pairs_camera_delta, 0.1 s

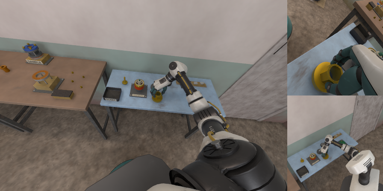R 100 -7 769, -7 60 80, -96 16 -21, 38, tips 16 20 124, 24 73 126, 7 72 126, -11 43 56, -22 42 50. Base. Head -30 45. Camera 655, 8 -60 -80

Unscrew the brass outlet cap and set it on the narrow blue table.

position x=-1 y=+2 z=+2 grip=-15 thumb thumb_x=+2 thumb_y=+21 thumb_z=-5 index index_x=-2 index_y=-11 index_z=-2 middle middle_x=+0 middle_y=-10 middle_z=-3 ring ring_x=+0 ring_y=+0 ring_z=+0 little little_x=+1 little_y=-1 little_z=+0 | base forward=+0 left=+0 turn_left=+0.0
